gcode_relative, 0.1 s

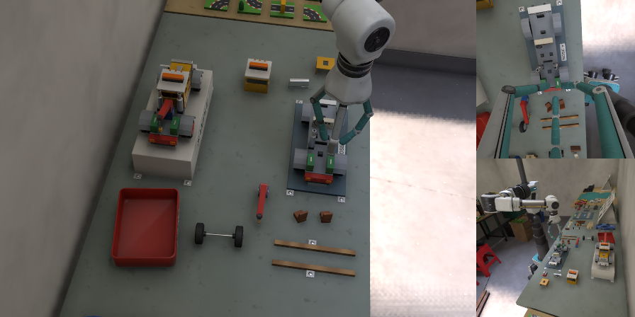R 461 -218 121, 1 1 -100, -92 39 0, 28, tips 0 -20 199, 18 10 199, -18 10 200. Camera 372 553 1016, 22 -58 -79, -92 -39 3

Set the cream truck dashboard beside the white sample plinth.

G91 G1 X8.4 Y-20.2 Z-1.5 A-0.1 B0.1 C1.1 S28.0
